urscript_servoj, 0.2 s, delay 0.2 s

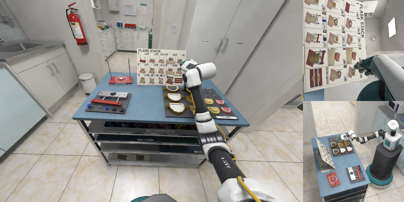R joints 50 35 98 15 -67 -34, 649 -501 1049, 49 -64 -60, 87 38 31, 96, tips 15 -12 123, 21 106 124, 4 106 125, -13 107 122, -28 104 102. Torso joints 225. Base. Head -21 32. Camera 149 -37 1329, 70 -30 -65, -36 -93 5
servoj([0.8658, 0.6115, 1.7029, 0.2657, -1.1767, -0.5924])
rq_move(0)
set_thumb([0.015, -0.012, 0.123])
set_index([0.021, 0.106, 0.124])
set_middle([0.004, 0.106, 0.125])
set_ring([-0.013, 0.107, 0.122])
set_little([-0.028, 0.104, 0.102])
set_torso([0.225])
set_base([0.000, 0.000, 0.0000])
set_head([-0.3686, 0.5608])

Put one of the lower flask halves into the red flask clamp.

servoj([0.9513, 0.5050, 1.5920, 0.2267, -1.4658, -0.3222])
